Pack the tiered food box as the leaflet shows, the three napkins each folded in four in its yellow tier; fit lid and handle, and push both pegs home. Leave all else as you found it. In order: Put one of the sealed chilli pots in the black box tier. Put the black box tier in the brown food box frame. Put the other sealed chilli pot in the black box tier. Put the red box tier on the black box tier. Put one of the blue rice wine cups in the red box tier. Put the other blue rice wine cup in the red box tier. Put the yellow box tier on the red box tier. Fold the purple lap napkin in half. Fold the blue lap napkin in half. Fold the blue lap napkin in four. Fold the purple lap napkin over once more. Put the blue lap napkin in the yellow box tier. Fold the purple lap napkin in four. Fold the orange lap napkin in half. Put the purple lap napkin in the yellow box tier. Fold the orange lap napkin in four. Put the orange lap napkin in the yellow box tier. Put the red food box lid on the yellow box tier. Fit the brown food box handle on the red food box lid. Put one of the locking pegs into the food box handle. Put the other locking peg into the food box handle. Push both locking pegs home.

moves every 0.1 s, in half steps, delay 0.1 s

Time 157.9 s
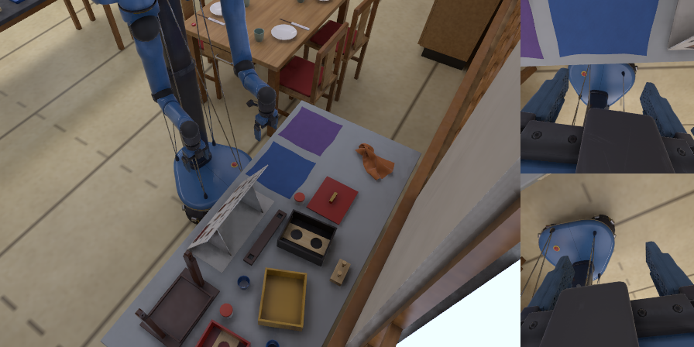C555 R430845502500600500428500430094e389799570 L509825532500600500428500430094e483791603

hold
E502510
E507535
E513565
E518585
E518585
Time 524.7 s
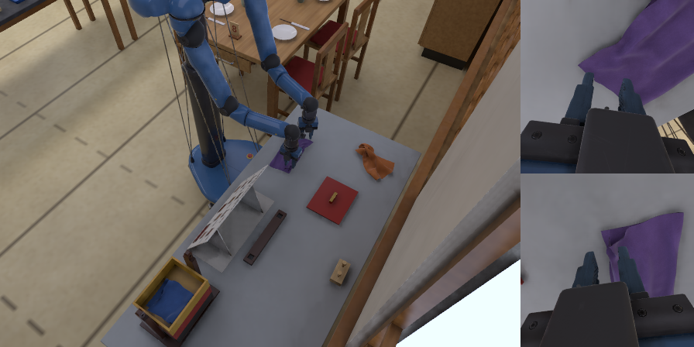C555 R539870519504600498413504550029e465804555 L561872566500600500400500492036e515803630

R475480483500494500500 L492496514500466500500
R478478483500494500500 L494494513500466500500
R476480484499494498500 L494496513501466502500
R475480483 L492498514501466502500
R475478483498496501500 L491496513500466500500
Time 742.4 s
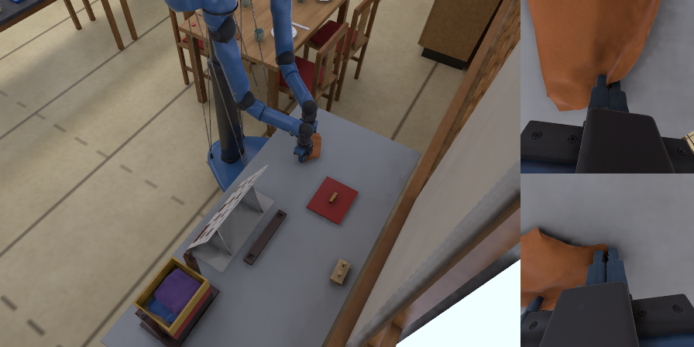C555 R555881535502600502434503425006e484808569 L563882570502600499402502519005e534807643

hold
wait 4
R500504500 L501506502
R500502500 L501504502
R500500500 L501500502
R500498500 L501498502
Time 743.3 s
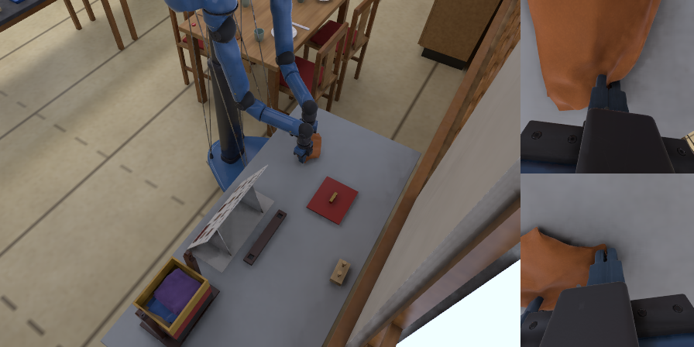C555 R556881535502600502434503425003e484809569 L564881570502600499402502519004e534808644

R501494502 L500494500
R501490502500502500500 L500488500
R501484502500506500500 L506480501498502501495
R503476501502512499500 L512474504497504499500
R506470501502518499500 L515470505497504499500
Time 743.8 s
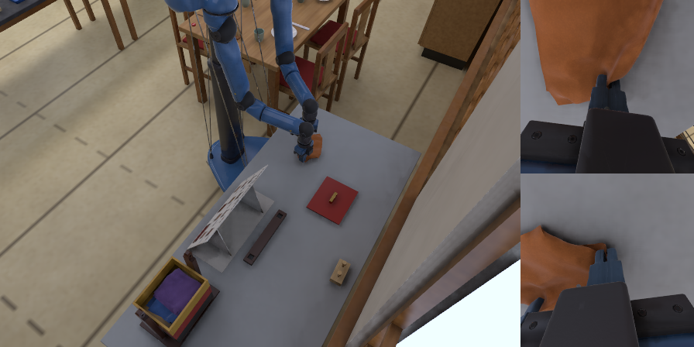C555 R556878535502600502432503427003e484809569 L565878570502600499402502520004e534808645

R508468502502522499500 L517468503496506501500
R508466502503524498500 L518466505496506501500
R508464502503526498500 L518466505496504501500
R506464501503526498500 L517466503496504501500
R507466503503524498500 L517466503496506501500
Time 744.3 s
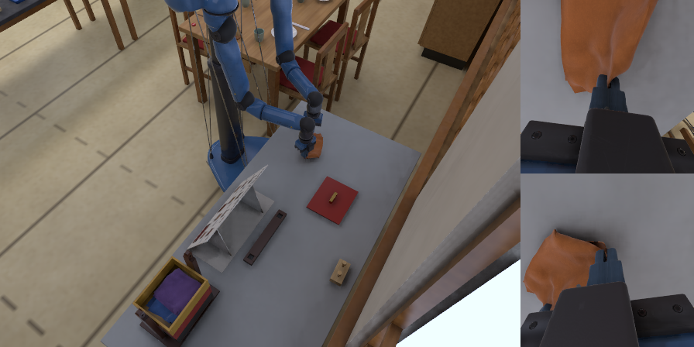C555 R558870535505600504419506442003e484809569 L569870571502600495403503525003e535808647

R507466503503524498500 L518466505496506501500
R508466502503524498500 L518466505497506499500
R508466502503524498500 L519466504497504499500
R508464502502524496500 L518466502496504501500
R508464502502524496500 L517466503496506501500
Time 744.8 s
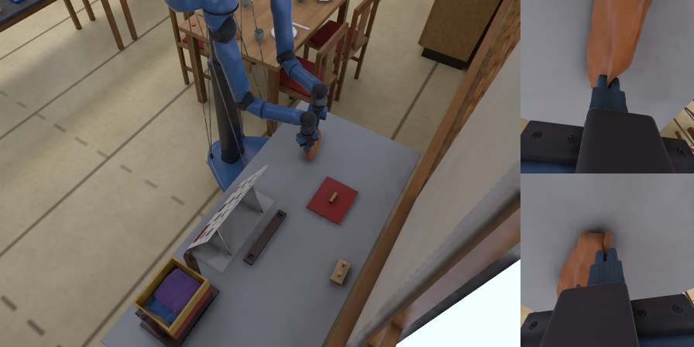C555 R560860536508600505408510463003e484809569 L574860572501600491404504529003e536808648

R509466503503524498500 L518466505496506498500
R511466505505522497500 L518466505496504498500
R511466505504522495500 L519468504495504496500
R509466503504522495500 L519466504495506496500
R509466503504522495500 L518466505495506496500
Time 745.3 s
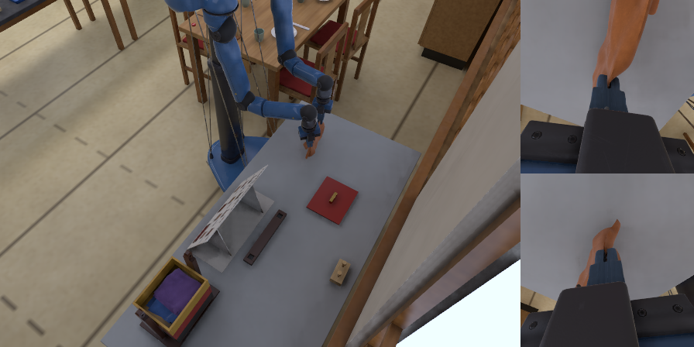C555 R562851537513599506402514485003e485808568 L579851573502599486406507534003e537808648

R511466505503522493500 L518466505496506493500
R512466507503522493500 L519466507496504493500
R511466505503520493500 L519466507494504494500
R511466505503520493500 L519466507494506494500
R511466505504520495500 L519468507496506493500
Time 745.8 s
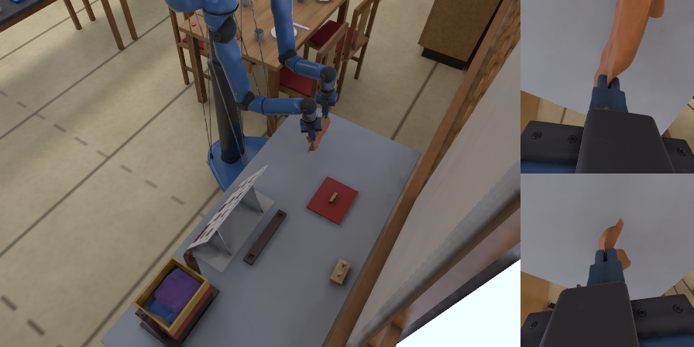C555 R566840538521598506403521508003e486808568 L585840575506598480409514538003e538808649

R512466504504522495500 L520466506496504493500
R512466504503522493500 L520466506496504493500
R512466504503520493500 L520466506496504493500
R511466502503520493500 L519466507496506493500
R509466503503522493500 L520466508496506493500
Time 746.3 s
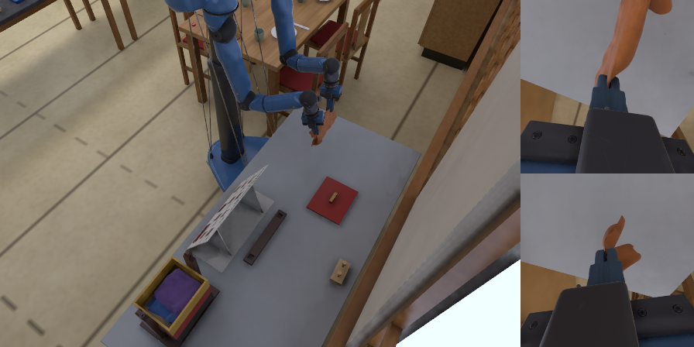C555 R569832540528596505407526526003e487808568 L590832576511596475411521541003e539808649

R509466503503522493500 L520466508496504493500
R511466502503522493500 L520466508496504493500
R510466501503522493500 L522464507496504493500
R510468501501522494500 L522464507496504493500
R510470501502520496500 L519468507497504495500
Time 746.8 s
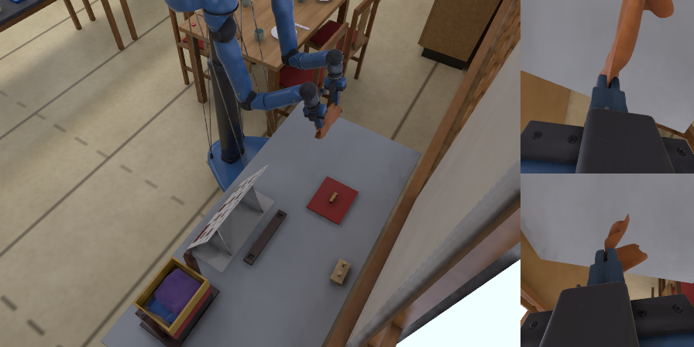C555 R573821542536593502417531546003e489807568 L595821577515594468415529545003e542807648

R507472500502518496500 L517472508497504495500
R506476498501514497500 L514478507497502495500
R502484496499512498500 L512484507
R499492496 L508490504501500497500
hold
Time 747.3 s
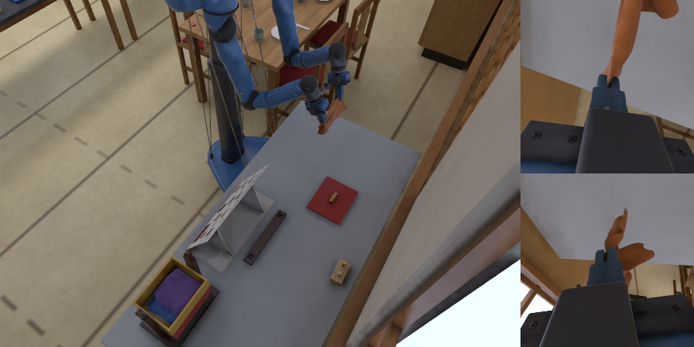C555 R575815542539592499425533557003e491807568 L598815578517592465418533546003e544807647

L503498505
hold
hold
hold
hold
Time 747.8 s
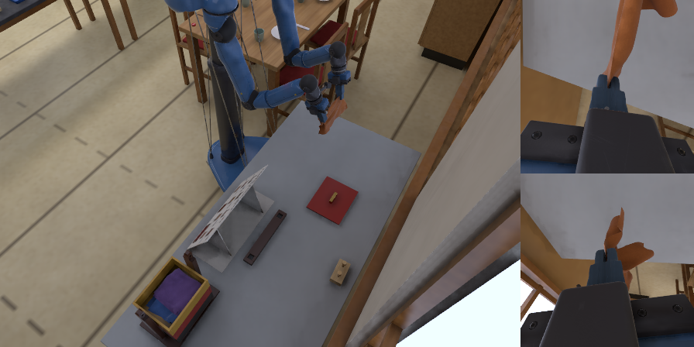C555 R575815542540592499425533558003e492806568 L599815578517592465418533547003e544807647

hold
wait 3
R496502493498502501509
R496500493
R494500494
R493500493
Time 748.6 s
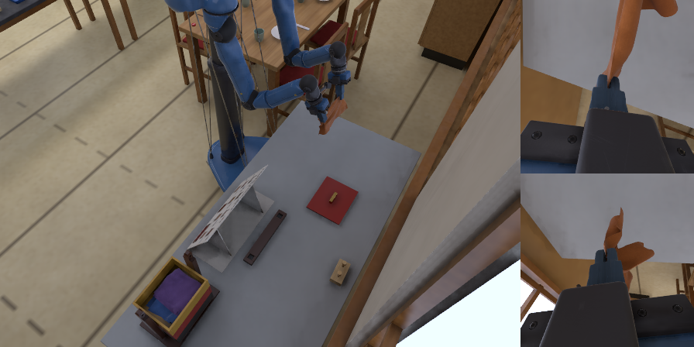C555 R575815542540592499425533558003e491806567 L599815578517592465418533547003e544807647

R495500496498500501509
R497500495
hold
R498500497
hold
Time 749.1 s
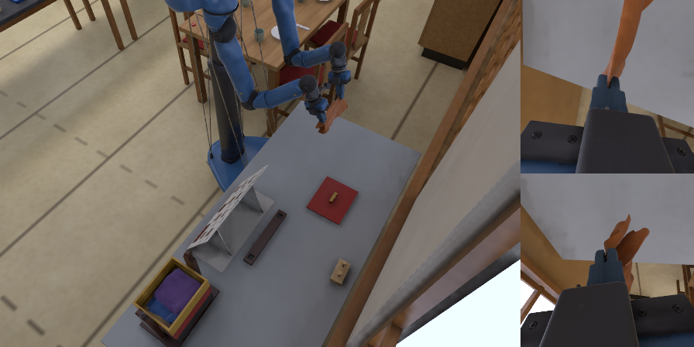C555 R575814542539592499426533558003e491807567 L599815578517592465418533546003e544807647

hold
hold
hold
hold
hold
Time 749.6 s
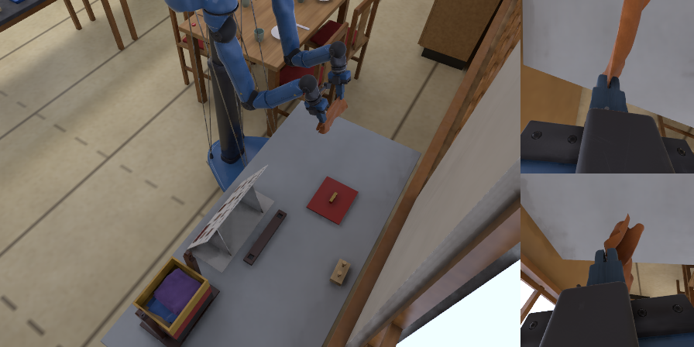C555 R575814542539592499426533558003e491807567 L599815578517592465418533546003e544807647

hold
hold
hold
hold
hold
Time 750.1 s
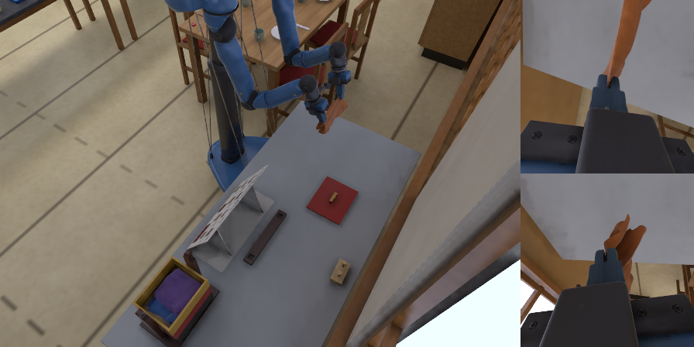C555 R575814542539592499426533558003e491807567 L599815578517592465418533546003e544807647

hold
hold
hold
hold
hold
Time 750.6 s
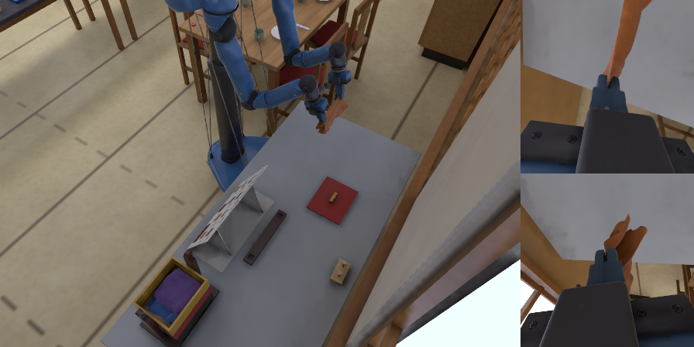C555 R575814542539592499426533558003e491807567 L599815578517592465418533546003e544807647

hold
hold
hold
hold
hold
hold
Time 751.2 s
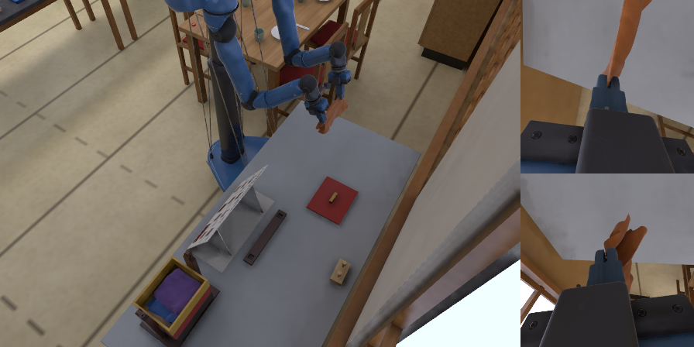C555 R575814542539592499426533558003e491807567 L599815578517592465418533546003e544807647

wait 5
R498500497
hold
R497500495
R497498495
R496498493
R496500493
R494500494
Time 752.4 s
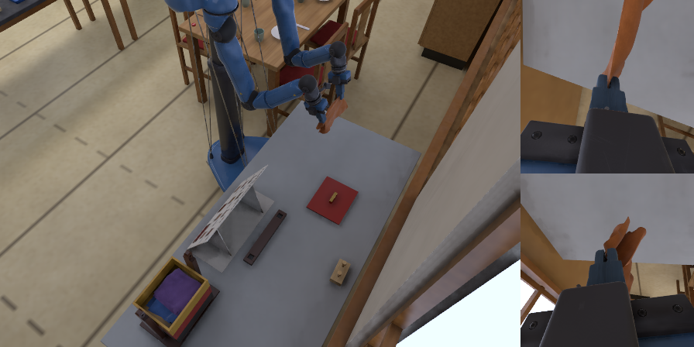C555 R574814541539592499426533558003e491807567 L599815578517592465418533546003e544807647

R494500494
hold
R497500495
R497500495
hold
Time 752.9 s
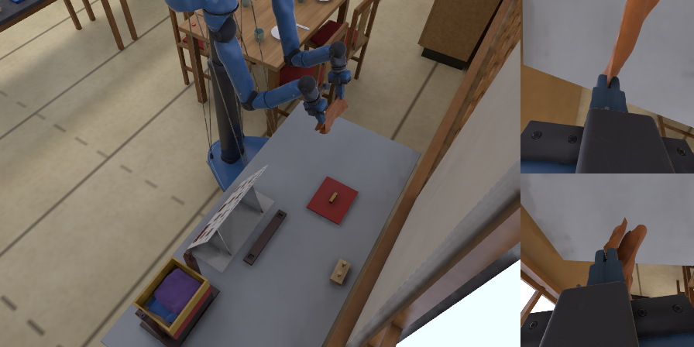C555 R573814540539592499426533558003e491807567 L599815578518592465418533546003e544807647

R498500497
hold
hold
hold
hold
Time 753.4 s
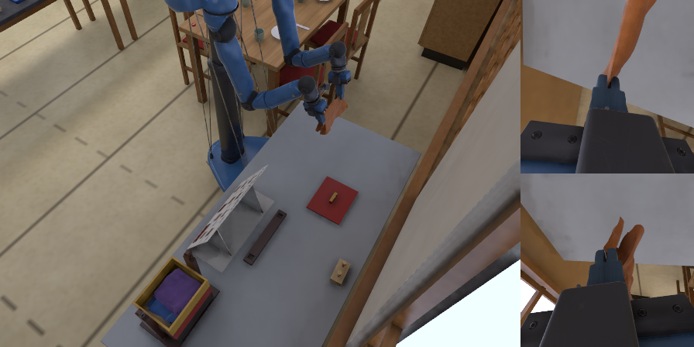C555 R573814539539592499426533558003e491807567 L599815578517592465418533546003e544807647

hold
hold
hold
hold
hold
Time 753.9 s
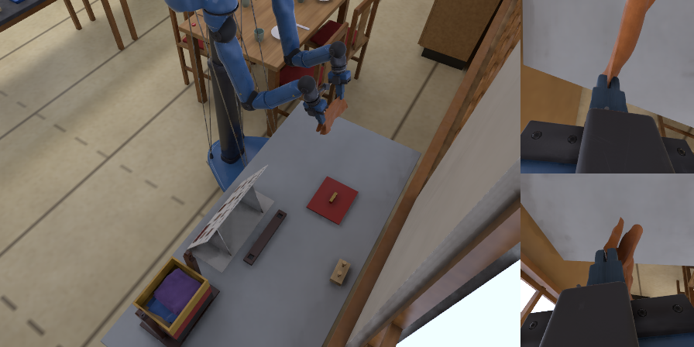C555 R573814539539592499426533558003e491807567 L599815578517592465418533546003e544807647

hold
hold
hold
hold
hold
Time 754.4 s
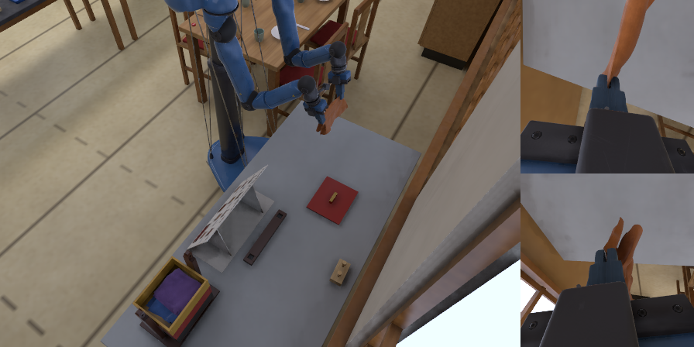C555 R573814539539592499426533558003e491807567 L599815578517592465418533546003e544807647

R498510501499500503500 L501510502501500502500
R498520501501498504500 L501520504
R499530503501498504500 L502530506502500503500
R501538504503498505500 L503536508503500505500
R500544507504498507500 L501542509504502507500
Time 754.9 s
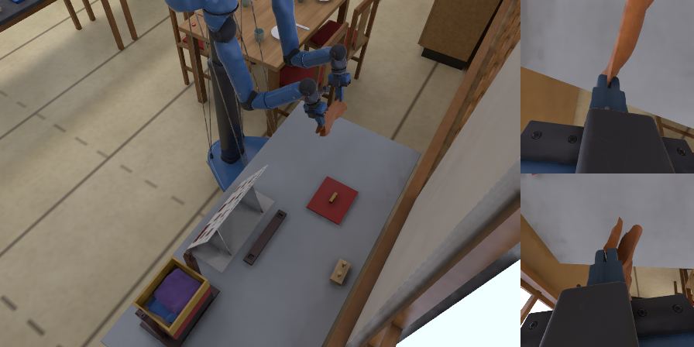C555 R573819540537593500424530558003e490807567 L599820579515593466417531547003e544807648

R502546506503498508500 L501548509504502507500
R502548506502498506500 L502548511504500507500
R500550507503498508500 L502548511504500507500
R500550507503498508500 L502548511506502506500
R500548507503498508500 L502548511506502506500
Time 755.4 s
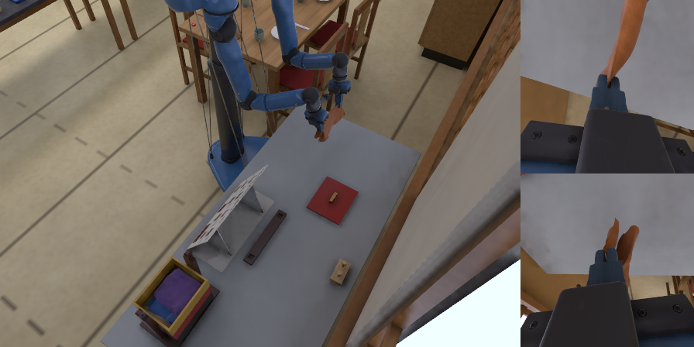C555 R574832542531595504422523558003e488807568 L600832581509595470416524549003e542808651

R500548507504498507500 L501548509504502507500
R500548507504498507500 L501548509504502507500
R497548507502498506500 L499548510504500507500
R496546508501498504500 L495546511503500505500
R492544510 L492542513
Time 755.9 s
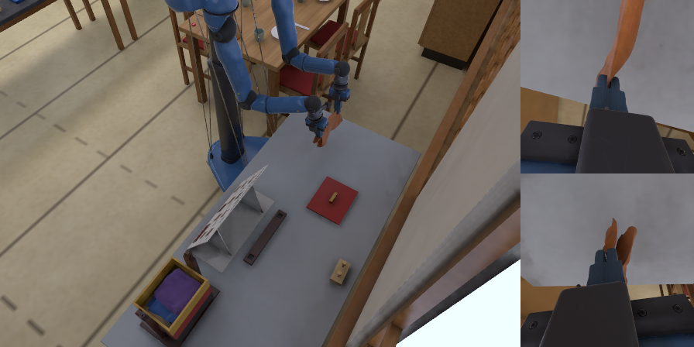C555 R574846545525597508419516557003e487808569 L600847584502596474416516552003e542808652

R489540509 L489538512
R487534509 L486532512
R485528510 L486528512
R484526508 L487526509499500498500
R484526508499500498500 L485524510
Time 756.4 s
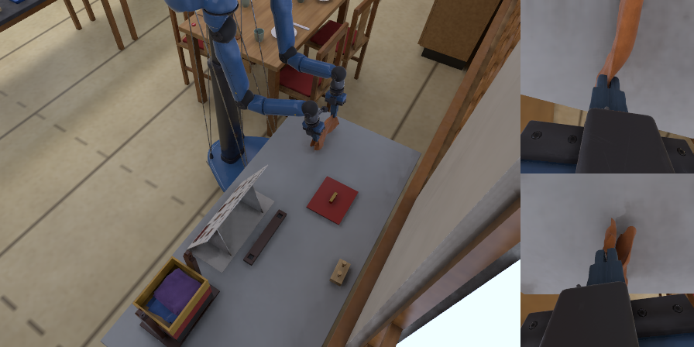C555 R571854547525597508419516557003e484809571 L597854586502596474416516552003e538809655

R486524507498500497500 L485524510499498496500
R486524507 L485524510
R484524508497500499500 L485522510499500498500
R484524508496500498500 L488522510498500497500
R485522510498500497500 L486522512
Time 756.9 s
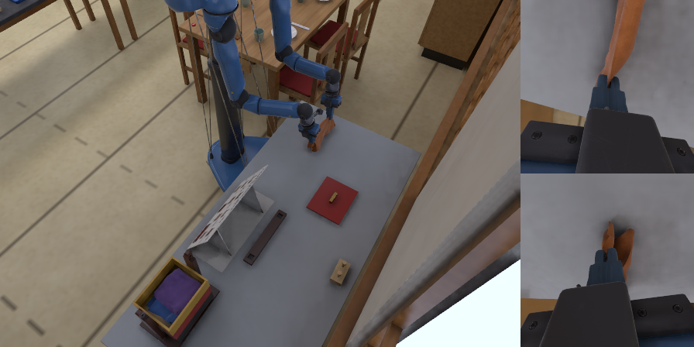C555 R567861550526596506420518557003e478810573 L593861589505596472416519551003e533810660

R485520510498500497500 L483520511498498497500
R482520509498502497500 L483520511498498497500
R482520509498502497500 L483520511498500497500
R482518509497500495500 L483520511498500497500
R482518509497500495500 L483518511497498495500
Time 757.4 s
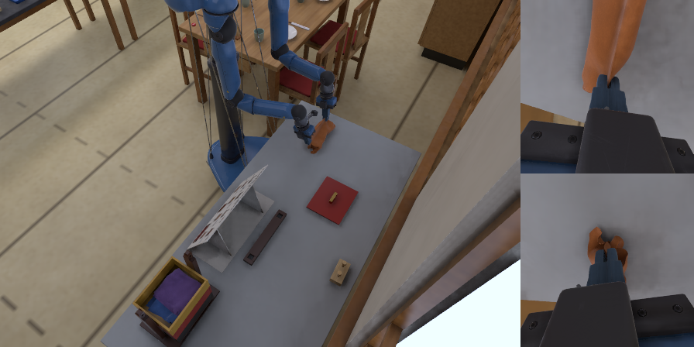C555 R563867553530595504421523557003e469811577 L588867592508595470416523550003e527811666

R481518510495502496500 L482516512497498495500
R481516510495502496500 L482516512497500495500
R482516512497500495500 L482516512497500495500
R482516512497500495500 L482518512498498494500
R481516510497502495500 L482516512498498494500
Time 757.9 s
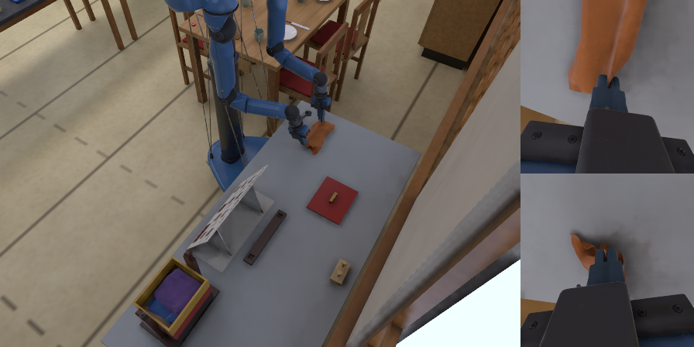C555 R558871556534594501423528557003e463811579 L584871595513594468417528548003e522811671

R481516510497502495500 L482516512497498495500
R481516510497502495500 L483516514496498493500
R482514512496502493500 L483514514496500493500
R480514513496500493500 L482514512497500495500
R481514510496500493500 L482514512496498493500
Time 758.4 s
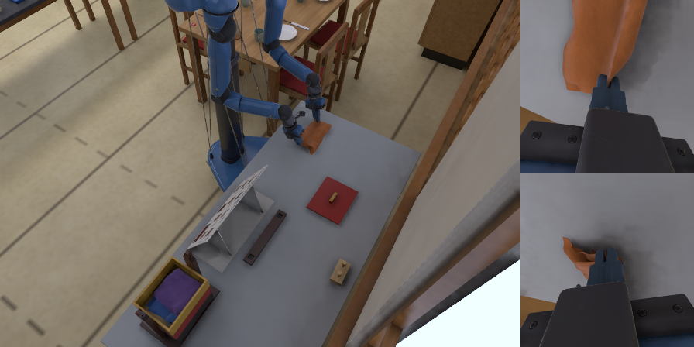C555 R553875559539592497425534558003e455811581 L579875598518592465418534546003e516810677

R482512509497502495500 L482512512496498493500
R483508511497502495500 L483508511497498495500
R487506509497502495500 L488506508497498495500
R489506505 L490506507498500497500
R495504503499500498500
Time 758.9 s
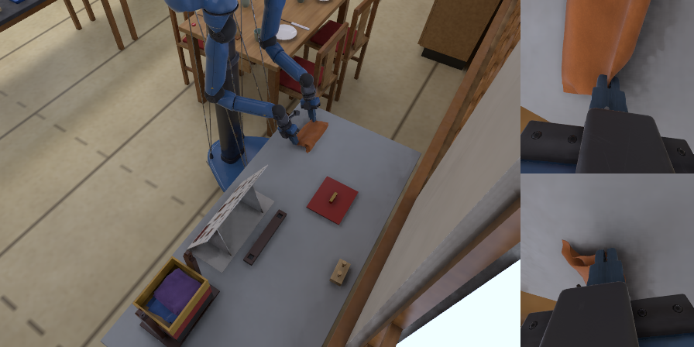C555 R549878562544590494428539557003e447809582 L575878601523589462419540543003e512809684

hold
hold
hold
R499498498
R498498497
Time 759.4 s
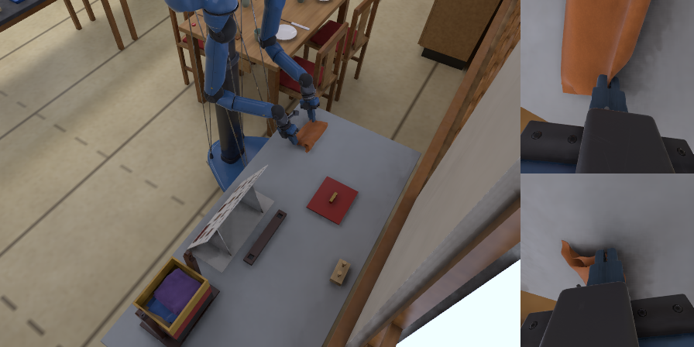C555 R549878562544590493428540557003e446809582 L575878601523589462419540543003e512809684

R495500496
R494500494
R496500493
R497500495
R494500494
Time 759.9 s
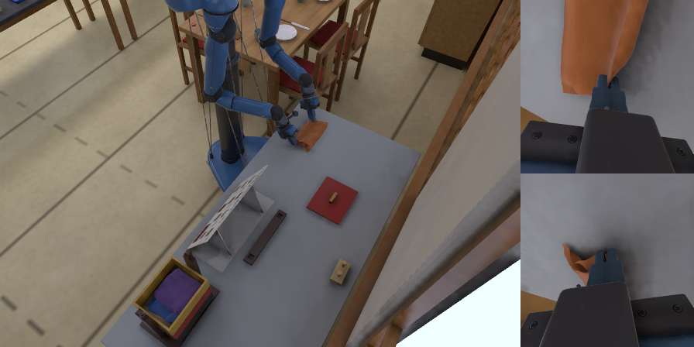C555 R547878561544590493428540557003e446809583 L575878601523589462419540543003e512809684

R494498494
R496498493
R496500493
R496500493
R496500493
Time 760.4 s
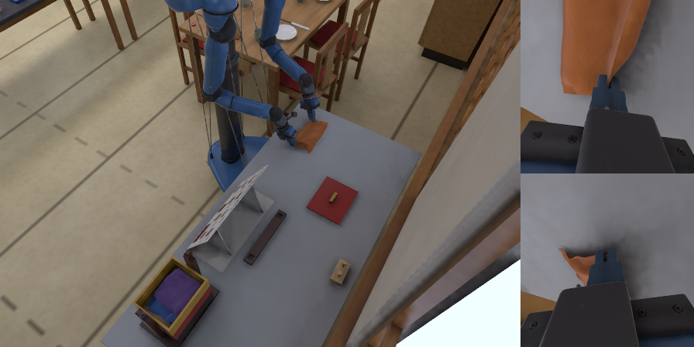C555 R546878559544590493428540557003e445809584 L575878601523589462419540543003e512809684

R494500494
R495500496
R497500495
hold
hold
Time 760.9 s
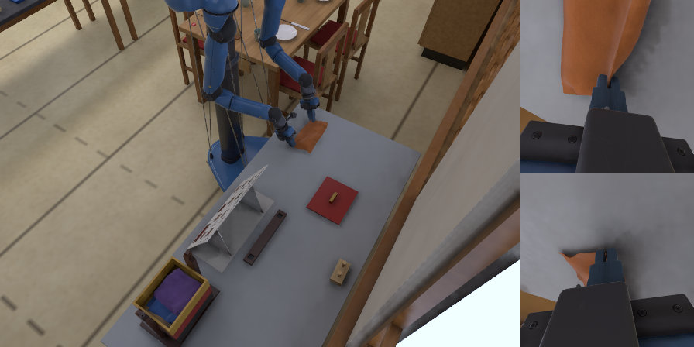C555 R545878558544589494428540557003e445809584 L574878601523589462419540543003e512809684

R497500499
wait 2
R499500498498500501510 L499500503502500499510
R497500499499500503507 L499500503502500499506
R496500501499502503500 L499500503503500501500
R496500501499502506513 L498500504506500501512
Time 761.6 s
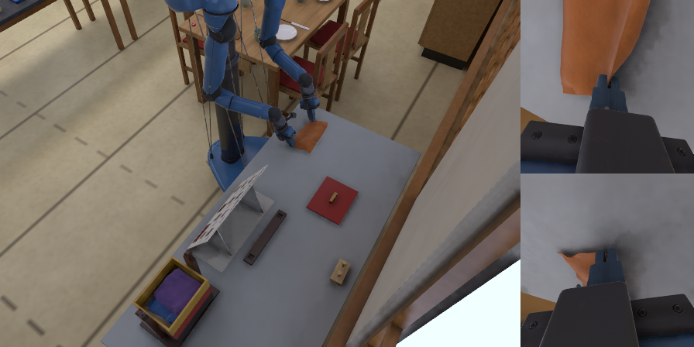C555 R545878558543590493428539557009e444809584 L574879601523590463419539544003e512809684

R495502503499500510500 L494500506507500503500
R493500504499498513511 L493500504509502503516
R490500507499498513500 L492500505512502504500
R488500508499498513500 L490500507512502504517
R487500509499498513500 L488500508512502504500
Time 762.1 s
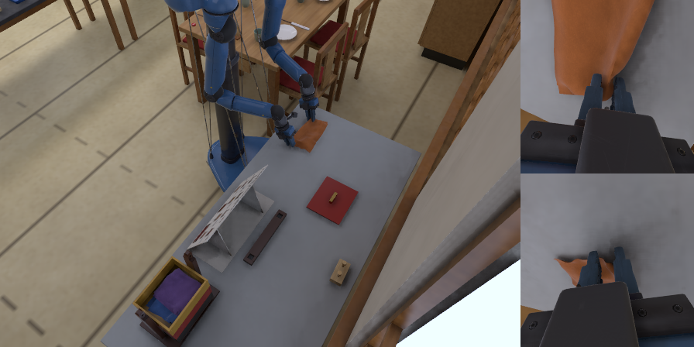C555 R543879559534594493424532556020e446809583 L573879603520593470419533548020e513809683

R486498507499498513503 L487500509512502504500
R484494505499500513500 L488496510512500504500
R486488500500500512500 L490492511511500505505
R486482493500498507500 L496484512508500504500
R488478489499500506505 L502478513506500501500
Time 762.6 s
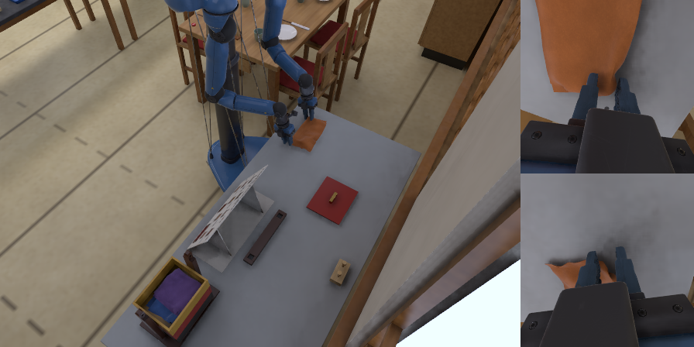C555 R538876560523597493420524555023e447809583 L570877606516597481418524552025e515809682

R487476487499500506500 L503476512506502501500
R488474486498500504503 L505476511506500501505
R489476483498498504500 L508476512
R492478481498494504503 L509476513503498501504
R495478474498488504500 L516476513504492502500
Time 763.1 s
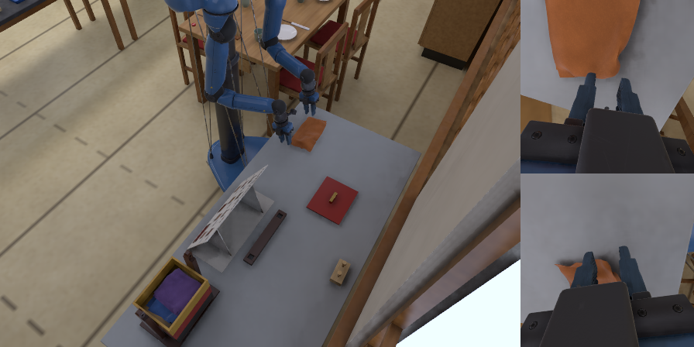C555 R535870556520598491418521554034e447809583 L571871609516597484418522552034e514809682

R497478466496484505503 L527478511502484503503
R501480461494482506500 L531478511499480503500
R501480461494480506504 L531478511501480502504
R499480462496480505500 L531478511501480502500
R500480464496482505503 L533478510499480503503
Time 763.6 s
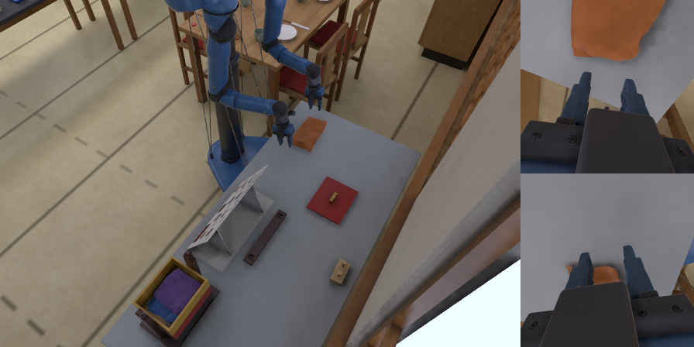C555 R535864547517598491410519539041e451810584 L579865612516598488410519539041e515810679

R500480467496482505500 L530480509499480503500
R499482469495484503500 L524484508501482502500
R501488476495488503500 L520486506501486502500
R500492481498490504500 L515490505501490502500
R501494490 L509494503
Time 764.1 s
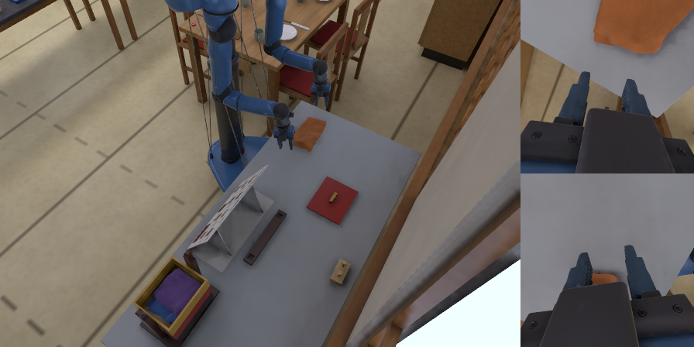C555 R535860538514598490404516523044e457811583 L586860614515598490404517523044e519811674

hold
hold
hold
R505502504500502500500 L499502496501500502500
R514506507501504502500 L501508490502502503503
R524508511502506503500 L502512484503504505500
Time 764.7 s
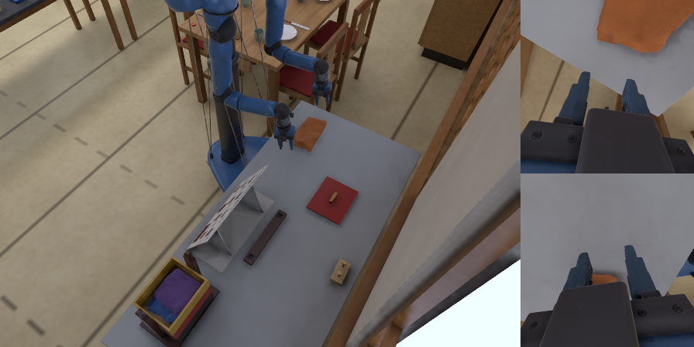C555 R535860538514598490404516523044e457811582 L586860614515599491404516523044e519811673

R529510515503506505500 L504514481504504507500
R534512519504508507500 L505516478504504507500
R536512519506510506503 L505518478504504507500
R536512519506510506500 L504518476505504508500
R536512519503508505500 L504516476504504509500
